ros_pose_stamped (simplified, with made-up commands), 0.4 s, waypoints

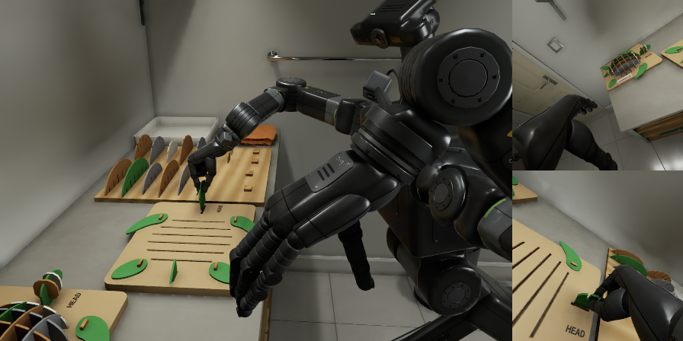R 504 -261 886, 7 3 -100, 96 -29 6, 0, tips 16 39 124, 16 53 126, 7 44 64, -10 43 57, -22 41 52. L 377 472 1109, 0 0 -100, -100 0 0, 96, tips 15 12 123, 21 -106 124, 4 -106 125, -13 -107 122, -28 -104 102. Base. Camera 454 799 1362, -9 -92 -38, -100 10 -1
right_pose: {position: {x: 0.5041, y: -0.2606, z: 0.8857}, orientation: {x: 0.802, y: 0.596, z: 0.038, w: 0.007}}
right_gripper: {position: 0.0000}
right_thumb: {thumb_x: 0.0158, thumb_y: 0.0387, thumb_z: 0.1242}
right_index: {index_x: 0.0163, index_y: 0.0531, index_z: 0.1260}
right_middle: {middle_x: 0.0065, middle_y: 0.0444, middle_z: 0.0643}
right_ring: {ring_x: -0.0097, ring_y: 0.0425, ring_z: 0.0572}
right_little: {little_x: -0.0219, little_y: 0.0414, little_z: 0.0522}
left_pose: {position: {x: 0.3774, y: 0.4718, z: 1.1092}, orientation: {x: 0.707, y: -0.707, z: 0.000, w: 0.001}}
left_gripper: {position: 0.0960}
left_thumb: {thumb_x: 0.0150, thumb_y: 0.0120, thumb_z: 0.1231}
left_index: {index_x: 0.0211, index_y: -0.1056, index_z: 0.1242}
left_middle: {middle_x: 0.0040, middle_y: -0.1062, middle_z: 0.1253}
left_ring: {ring_x: -0.0126, ring_y: -0.1069, ring_z: 0.1215}
left_little: {little_x: -0.0282, little_y: -0.1044, little_z: 0.1022}
base: {forward: 0.0000, left: 0.0000, turn_left: 0.000}

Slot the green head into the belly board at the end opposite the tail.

right_pose: {position: {x: 0.5039, y: -0.2607, z: 0.8748}, orientation: {x: 0.806, y: 0.590, z: 0.036, w: -0.001}}
right_thumb: {thumb_x: 0.0156, thumb_y: 0.0461, thumb_z: 0.1216}
right_index: {index_x: 0.0173, index_y: 0.0446, index_z: 0.1230}
right_middle: {middle_x: 0.0066, middle_y: 0.0445, middle_z: 0.0643}
right_ring: {ring_x: -0.0098, ring_y: 0.0418, ring_z: 0.0578}
right_little: {little_x: -0.0212, little_y: 0.0401, little_z: 0.0534}
left_pose: {position: {x: 0.3774, y: 0.4719, z: 1.1090}, orientation: {x: 0.707, y: -0.707, z: 0.000, w: 0.001}}
base: {forward: 0.0002, left: 0.0002, turn_left: 0.000}
